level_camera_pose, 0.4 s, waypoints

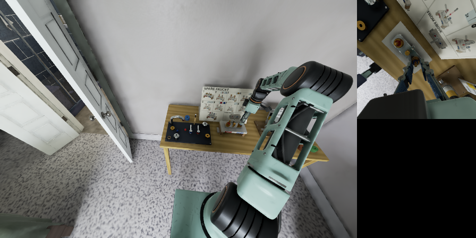R 446 624 543, 0 100 1, 51 -1 86, 25. Base. Camera 739, 0 75 67, 100 0 0
R612656386500600501551499586025 B500500500

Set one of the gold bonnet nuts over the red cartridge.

R607647385500600501551499586025
